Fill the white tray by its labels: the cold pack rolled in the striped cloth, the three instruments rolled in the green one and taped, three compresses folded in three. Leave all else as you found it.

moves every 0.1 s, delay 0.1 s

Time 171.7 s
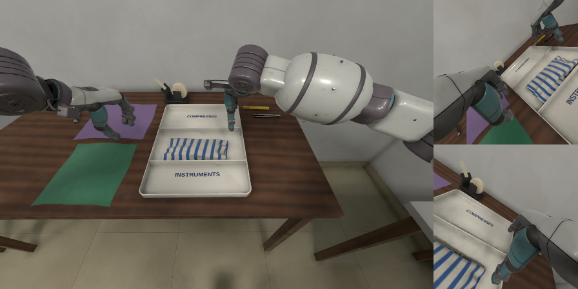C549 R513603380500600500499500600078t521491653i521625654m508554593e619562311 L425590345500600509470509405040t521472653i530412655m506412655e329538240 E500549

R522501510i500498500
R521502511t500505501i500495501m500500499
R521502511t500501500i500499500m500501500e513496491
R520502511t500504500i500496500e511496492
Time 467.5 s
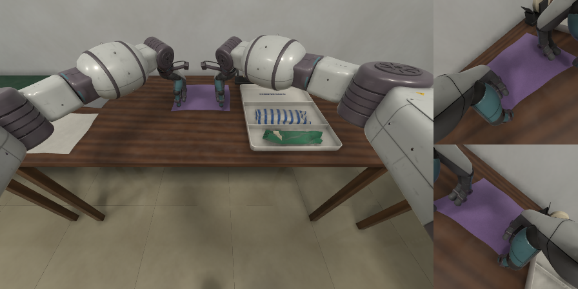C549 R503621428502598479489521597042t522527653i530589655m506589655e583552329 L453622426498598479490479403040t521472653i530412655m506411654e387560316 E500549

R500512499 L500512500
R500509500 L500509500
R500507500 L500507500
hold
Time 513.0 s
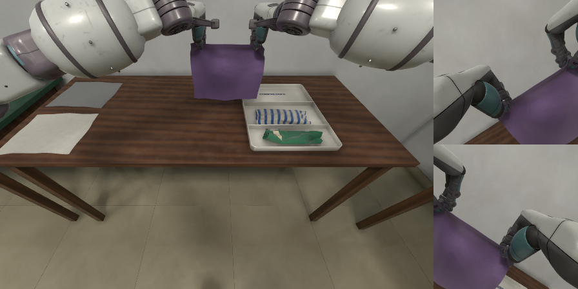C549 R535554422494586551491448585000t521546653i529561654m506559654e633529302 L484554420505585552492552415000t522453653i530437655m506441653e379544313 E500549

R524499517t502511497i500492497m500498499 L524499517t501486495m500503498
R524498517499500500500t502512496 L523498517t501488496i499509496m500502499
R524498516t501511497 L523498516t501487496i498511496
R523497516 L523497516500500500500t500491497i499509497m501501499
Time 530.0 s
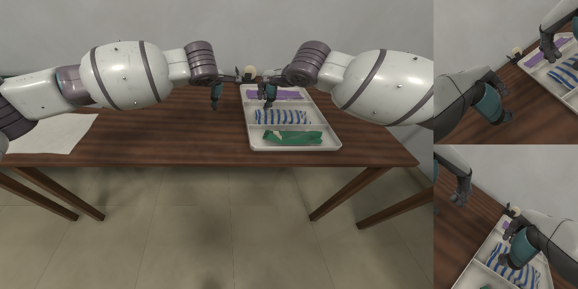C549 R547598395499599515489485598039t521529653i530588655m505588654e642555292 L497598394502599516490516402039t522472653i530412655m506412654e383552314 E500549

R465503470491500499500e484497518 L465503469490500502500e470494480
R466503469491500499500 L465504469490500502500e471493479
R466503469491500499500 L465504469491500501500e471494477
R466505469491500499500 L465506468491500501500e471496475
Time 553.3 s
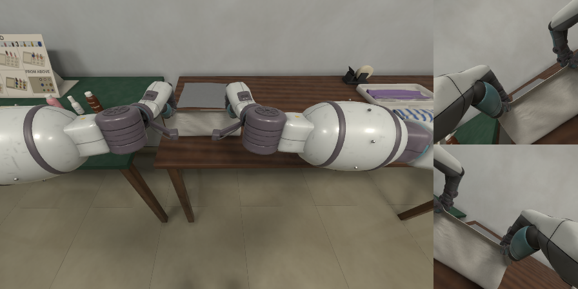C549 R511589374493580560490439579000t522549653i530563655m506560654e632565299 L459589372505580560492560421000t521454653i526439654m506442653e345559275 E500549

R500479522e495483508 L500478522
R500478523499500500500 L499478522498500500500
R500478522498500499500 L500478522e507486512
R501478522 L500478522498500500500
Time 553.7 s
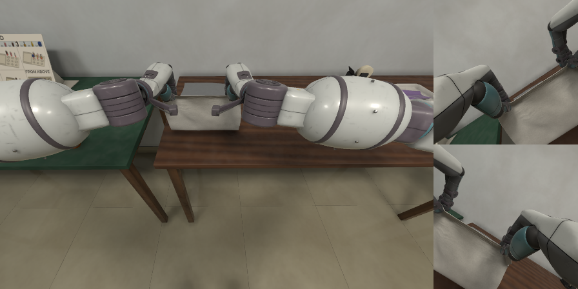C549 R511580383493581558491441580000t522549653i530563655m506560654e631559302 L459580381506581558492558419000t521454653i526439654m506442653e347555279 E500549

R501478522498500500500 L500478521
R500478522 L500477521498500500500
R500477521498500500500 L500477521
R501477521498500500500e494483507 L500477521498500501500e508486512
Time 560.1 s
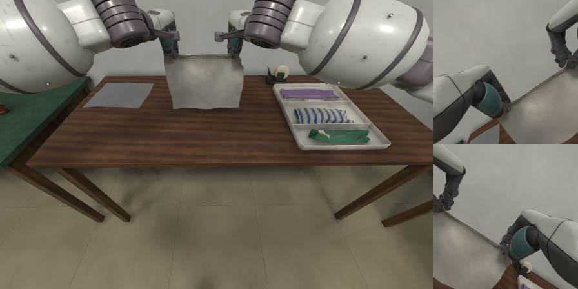C549 R513556405494586551490448585000t522549653i531563655m506559654e624543309 L461556403505586551492552415000t521454653i526439654m506442653e357540294 E500549

B500462500
B500464500
B500465500
B500466500
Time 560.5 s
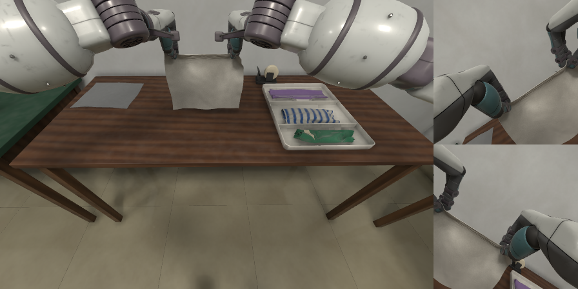C549 R513556405494586551490448585000t522549653i531563655m506559654e622543309 L461556403505586551492552415000t521454653i526439654m506442653e355540294 E500549

B500467500
B500468500
B500470500
B500472500
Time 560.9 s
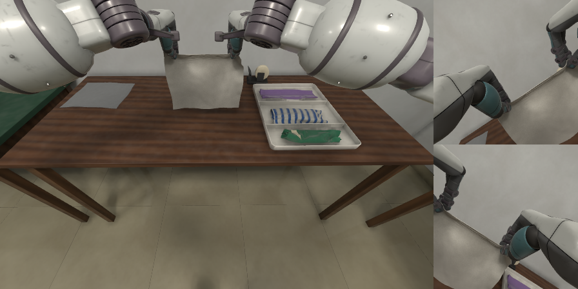C549 R513556405494586551490448585000t522549653i531563655m506559654e622543309 L461556403505586551492552415000t521454653i526439654m506442653e355540294 E500549

B499474500
B499475500
B500477500
B500479500
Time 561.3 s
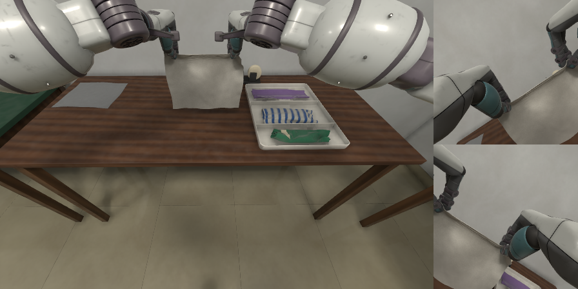C549 R513556405494586551490448585000t522549653i531563655m506559654e623543310 L461556403505586551492552415000t521454653i526439654m506442653e356540294 E500549

B500481500
B500483500
B500485500
B500487500
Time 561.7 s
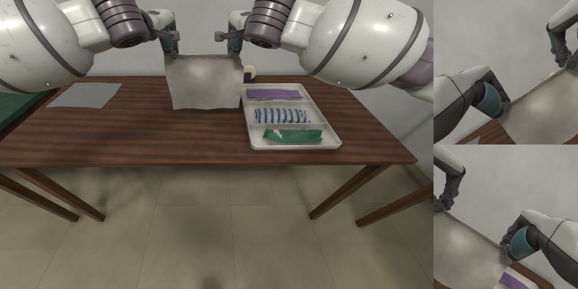C549 R513556405494586551490448585000t522549653i531563655m506559654e624543309 L461556403505586551492552415000t521454653i526439654m506442653e357540294 E500549

B500488500
B500491500
B500493500
B500495500
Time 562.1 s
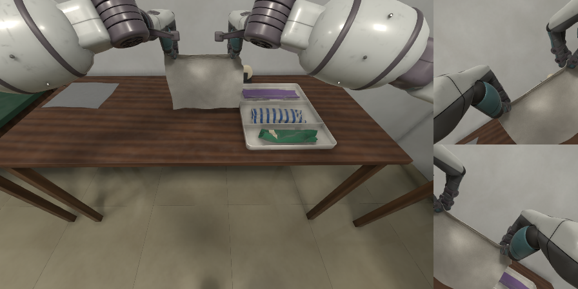C549 R513556405494586551490448585000t522549653i531563655m506559654e624543309 L461556403505586551492552415000t521454653i526439654m506442653e357540294 E500549

hold
hold
hold
hold
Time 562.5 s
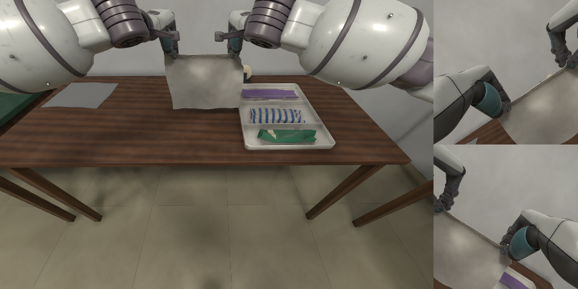C549 R513556405494586551490448585000t522549653i531563655m506559654e624543310 L461556403505586551492552415000t521454653i526439654m506442653e357540294 E500549

R503499503 L503499503
R508499506 L508498506
R514498511t501512496 L514498510
R518497514t500510497 L518498513
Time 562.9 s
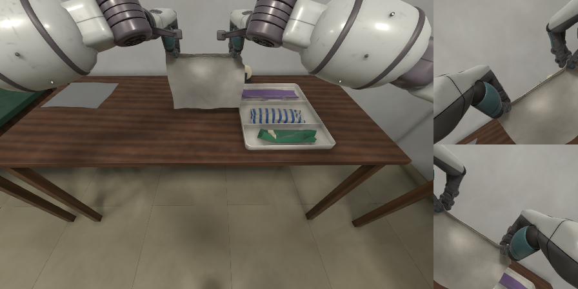C549 R515555407494586551490448585000t522549653i531563655m506559654e625543309 L463555405505586551492552415000t521454653i526439654m506442653e359540295 E500549

R521496516t501512496 L520497516
R521496517t500510497 L521496517
R521496517t501512496i499491496m500497498e508495494 L521496517e521495518
R522497517500500500500t501514495i499489496m500496498 L521496517500500500500e522494518
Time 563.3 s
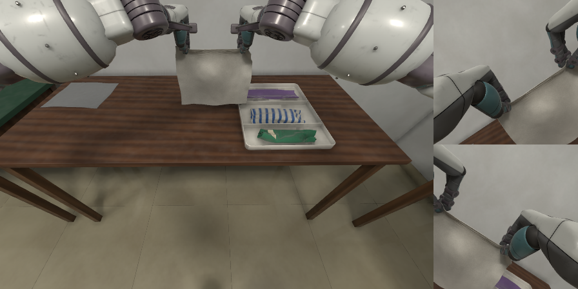C549 R523554414494586551490449585000t522549653i531564655m506559654e628543307 L471554412505586551492551415000t521454653i526439654m506442653e366540302 E500549

R523496517t501512496i499491496m500497498 L522496517e523495518
R522497517t501514495i498489496m500496498 L522497517500500500500
R522498517t501516494i498488495 L522498517
R522498518t500510497i499491497m500497499 L521498517500500500500
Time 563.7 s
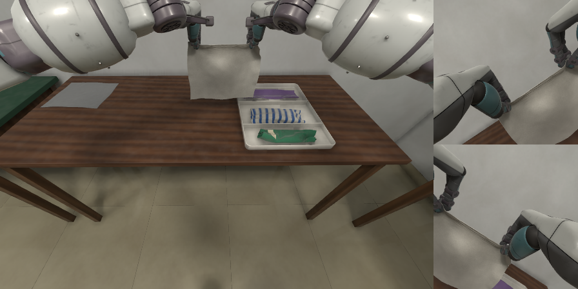C549 R531553420494586551490449585000t522550653i530564655m506559654e631541305 L479553418505586551492551414000t521454653i526439654m506442653e375538310 E500549

R523497518500500500500 L522498516
R522497517 L522498516e523496514
R522497517t501513495i499490496m501497498 L522498517500500500500
R522498517500500500500t501512496m501498498 L522498517
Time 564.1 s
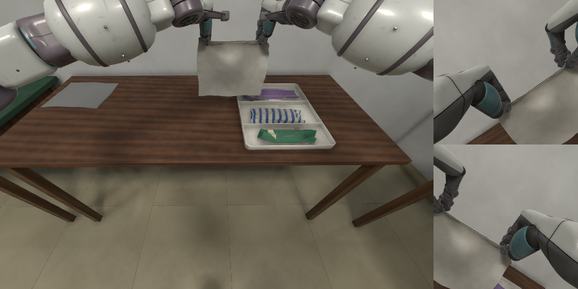C549 R541552428494586550490449586000t522549653i530563655m505559654e632541303 L489552426505586550492550414000t521454653i526439654m506442653e384538316 E500549

R522499517e503496497 L522499517
R522499517t501511497i499491497 L522499517500500500500
R523499517500501500500 L522499516
R523500516 L522499516
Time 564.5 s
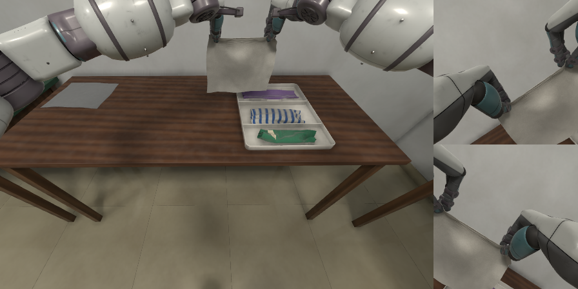C549 R550552435494586550490450586000t521549653i530563655m506560654e633540302 L499552433505587549492550414000t521454653i526439654m506442653e395537321 E500549

R523500517t501512496 L522499517e525496510
R523500517 L523500517
R523500517 L523500516
R523499517t501514495i500489496m500496498e500496500 L523499516
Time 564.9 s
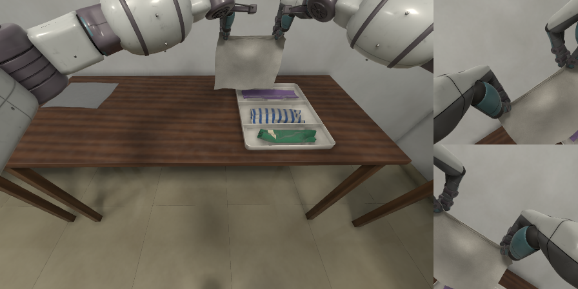C549 R560552442494587550490450586000t521549654i530563655m506560654e633540302 L508552440505587549492550414000t521454653i526439654m506442653e406536326 E500549

R524500517t501512496i500491497m500497499 L523499517
R524500517t501513495i499490496 L524500517
R524500517 L524501517e530497507
R523500518 L524501517e530495506
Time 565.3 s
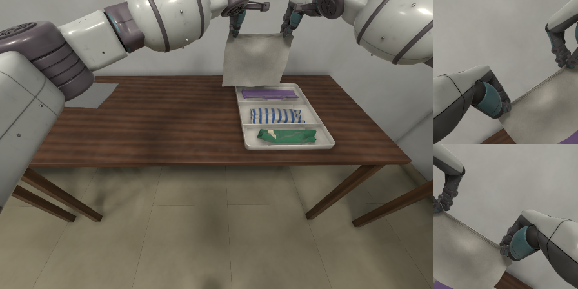C549 R568552448494587550490450586000t522548654i530562655m506559654e633539302 L516552446505587549492550414000t521454653i526439654m506442653e418536330 E500549

R523500517 L523500517
R523500517t501517494i500491496m501497498 L523501516
R523501516t502520494i500489496m501496498 L522501516
R523502517t502522492i499488495m501495497 L522502516
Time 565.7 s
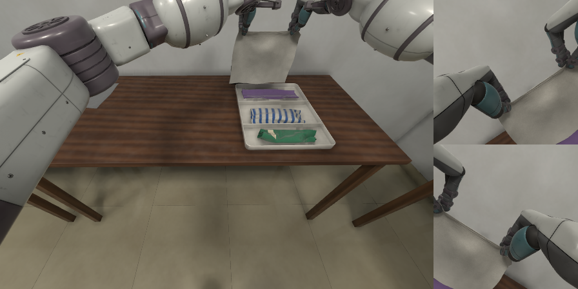C549 R579552456494587549490450586000t522547654i530561654m506559654e631538304 L527552454505587549492550414000t521454653i526439654m506442653e431534332 E500549

R523502516t502524491i498487494e495496504 L522502516
R522502516t502525490i498484493m500493496 L522502515
R521501515 L520502515
R519504514t503522492i500484494m500494497 L519504514
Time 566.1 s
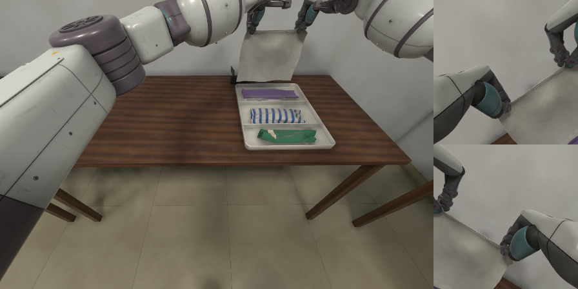C549 R588553463494587549490450586000t521549653i529563655m506559654e629537306 L536553461505587549492550414000t521454653i526439654m506442653e445534333 E500549

R518508513t503523491i499484493 L517509513e530499499
R516513512t502521492i499485494 L516513511e527497498
R512513509t502524491i499484493 L512513509e521496498
R508509507t502517494i500488495m501496498 L508509506e514497498
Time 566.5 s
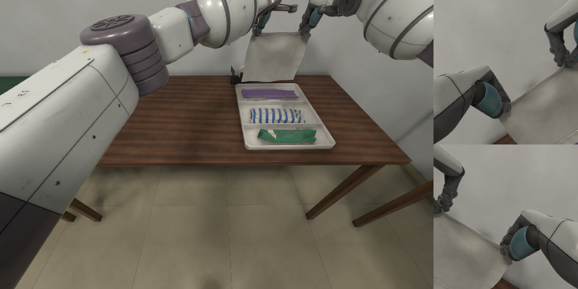C549 R595557468494587549490450586000t521549653i530563655m505559654e626539309 L543557466505587549492550414000t521454653i526439654m506442653e457534332 E500549

R504504503t501512497i500492497m501498499 L502505503
hold
hold
Rt501511496
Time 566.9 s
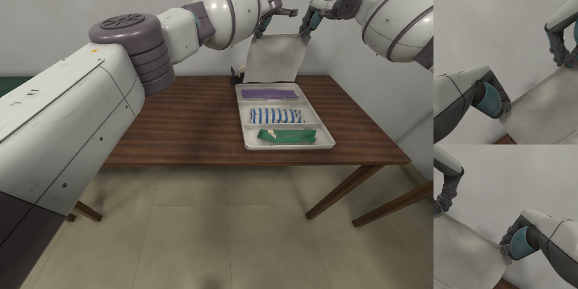C549 R596558469494587550490450586000t522549654i531564655m506560654e625540309 L544559467505587550492550414000t521454653i526439654m506442653e461533332 E500549

Ri498490496
Rt501511496
L501500500
R501500500 L501500500
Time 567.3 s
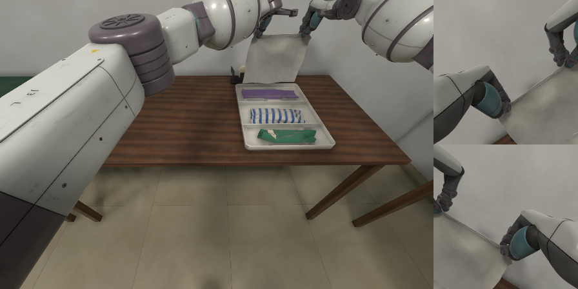C549 R596558469494587550490450586000t521549653i530564655m506560654e624540309 L544559467505587550492550414000t521454653i526439654m506442653e461533332 E500549

L501500500
hold
hold
hold
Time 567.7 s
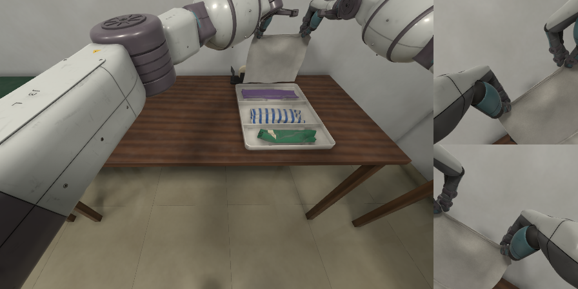C549 R597558469494587550490450586000t521549653i530564655m506560654e624540309 L545559467505587550492550414000t521454653i526439654m506442653e462533332 E500549

hold
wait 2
R500502500 L500502501
R500505501 L500505501
R500508501 L500508501
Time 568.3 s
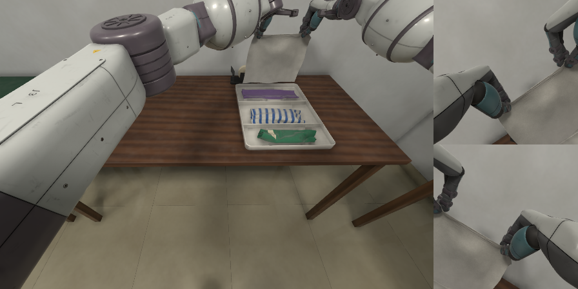C549 R597559469494587550490450586000t521549653i530564655m506560654e625540309 L545559467505587550492550414000t521454653i526439654m506442653e462533332 E500549

R500510501 L500509501
R500511501 L500510501
R500510500 L500511499
R500509496 L500511496
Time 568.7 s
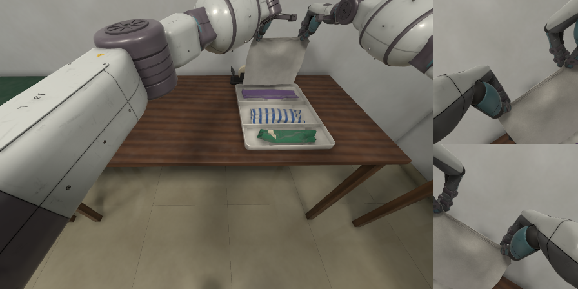C549 R597562470494587549490450586000t521549653i530564655m506560654e624542309 L545562468505587550492550414000t521454653i526439654m506442653e462535332 E500549

R500508492 L499509493
R501506490 L500505490
R500504489 L500503489
R500503488 L500502489e487498501
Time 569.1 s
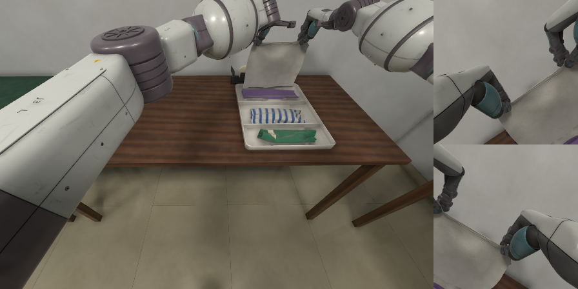C549 R597566467494587550490450586000t521549653i530564655m506560654e627544307 L545566465505586550492550414000t521454653i526439654m506442653e459538332 E500549

R500503488e512499489 L499503488
R500504489t501513496i500489496m500496498 L500504489
R500504489 L500504489
R500507489t501512496i500490496m500497498 L500506490
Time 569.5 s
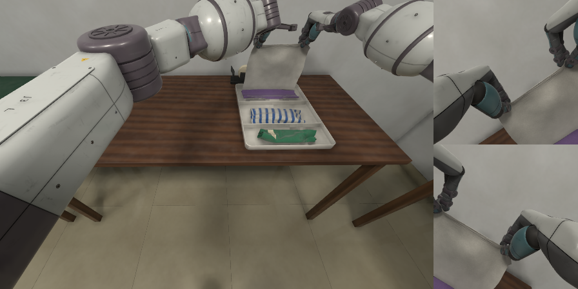C549 R597567463494586550490450586000t521549653i530564655m506560654e632544303 L545567461505586550492550414000t521454653i526439654m506442653e453537333 E500549

R500506490 L500506490
R501506491 L500507491
R500507491 L500507491
R500508491 L500508491
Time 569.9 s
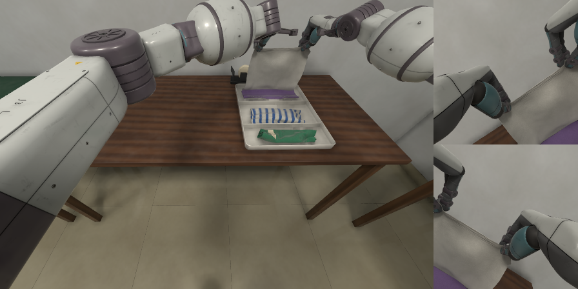C549 R597569458494586550490450586000t522550653i531564655m505560654e635545300 L545569456505586550492550414000t521454653i526439654m506442653e449539333 E500549

R500508491 L500508491
R500508491 L499509491
R500508491 L500508491
R500508491 L500508492
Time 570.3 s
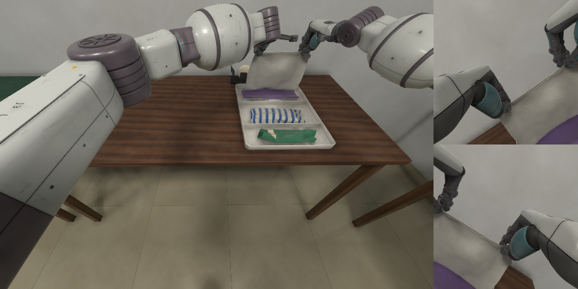C549 R597572455494586550490450586000t522550653i531564655m505560654e638547297 L545572453505586550492550414000t521454653i526439654m506442653e446541333 E500549

R500509491 L500508492e496500501
R501509492 L500509492
R500509492 L500509492
R500508493e505500494 L500509492
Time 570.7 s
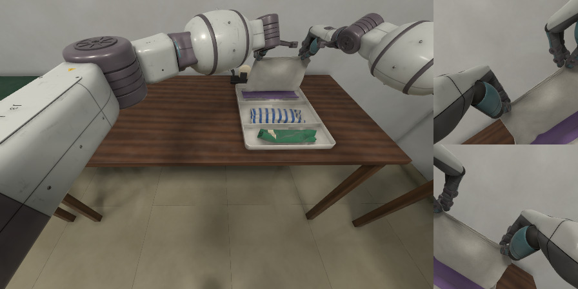C549 R597576451494587550490450586000t522550653i531564655m505560654e641549294 L545576449505586550492550414000t521454653i526439654m506442653e444542333 E500549

R500510492 L500509492
R500509492 L500509493
R500510493 L500510493
R500509494 L500509494
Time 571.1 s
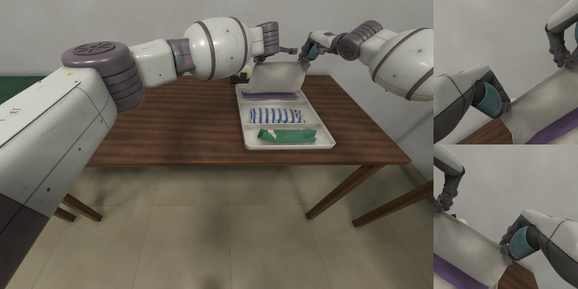C549 R597580448494586550490450586000t522550653i531564655m505560654e643550291 L545580446505586550492550414000t521454653i526439654m506442653e442544333 E500549

R501509495 L500509495
R500507496 L500507496
R500505497 L500505497
hold
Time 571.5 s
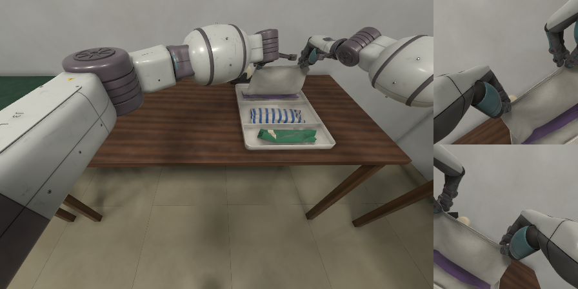C549 R597583446494586550490450586000t522550653i531564655m505560654e644552289 L545583444505587550492550414000t521454653i526439654m506442653e441547333 E500549

R500501499
hold
hold
hold
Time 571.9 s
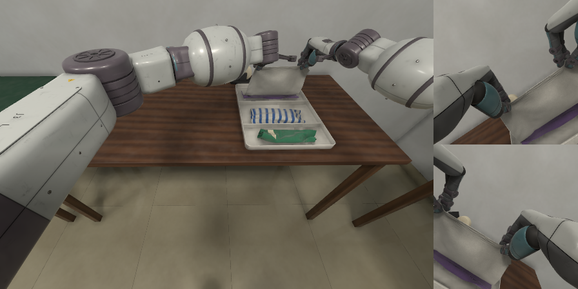C549 R597584445494587550490450586000t522550653i531564655m505560654e644552289 L545584443505587550492550414000t521454653i526439654m506442653e441547333 E500549

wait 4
R500501501 L500502501
R500503503 L500504502
R500506504 L500506504
R500508505 L500508505
R500509507 L500509506
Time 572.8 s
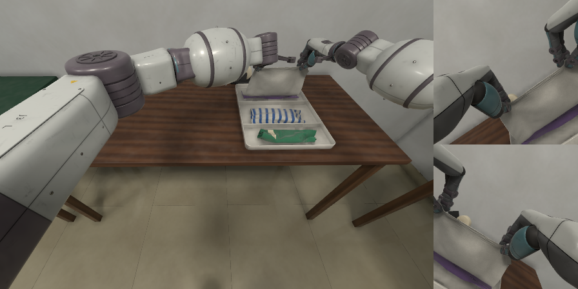C549 R597585446494587550490450586000t522550653i531564655m505560654e644553290 L545586445505587550492550414000t521454653i526439654m506442653e441548333 E500549

R500509508 L500509507e505501500
R500509508 L500508509
R500508508 L500508509
R501508509 L500509508
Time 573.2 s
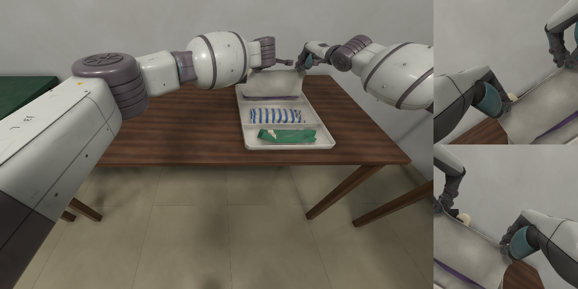C549 R597589449494587550490450586000t522550653i531564655m505560654e642554292 L545589448505587550492550414000t521454653i526439654m506442653e443549333 E500549

R500508510 L500508509
R500509510 L499508510
R500508509 L499508509
R500508509 L500508509
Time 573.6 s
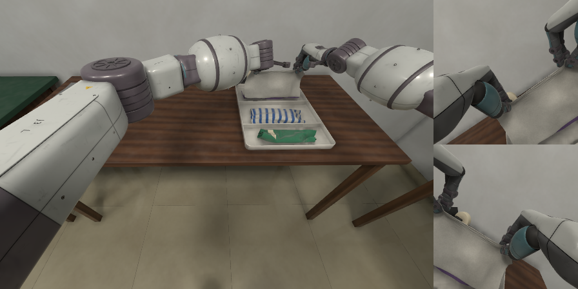C549 R597593453494587550490450586000t522550653i531564655m505560654e639556295 L545593451505587550492550414000t521454653i526439654m506442653e446551332 E500549

R500507509 L500508509
R500508510 L500508509
R501508510 L500507510
R500508510e492498508 L500507510
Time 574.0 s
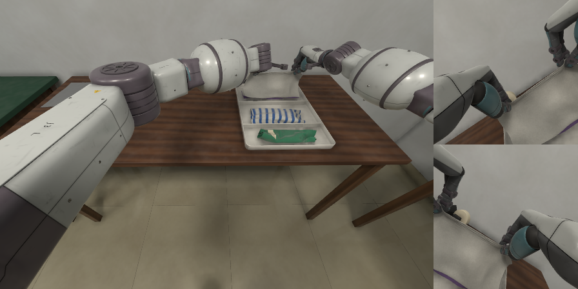C549 R597596457494587550490450586000t522550653i531564655m505560654e635557298 L545596455505587550492550414000t521454653i526439654m506442653e449553332 E500549

R500507509 L500508509
R500507509 L499508509
R500508509 L499508509
R500508509 L500508509
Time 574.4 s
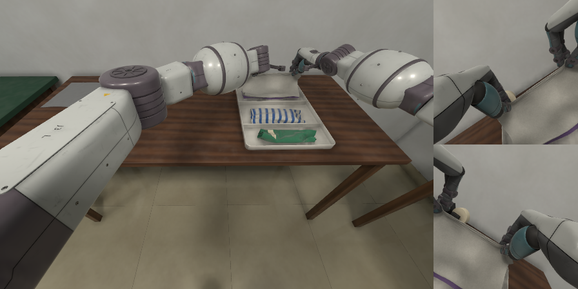C549 R597599461494587550490450586000t522550653i531564655m505560654e632557301 L545599459505587550492550414000t521454653i526439654m506442653e453555332 E500549

R501508509 L500509508e511501500
R501508509 L500509508
R500508508 L500508508
R500509507 L500510507
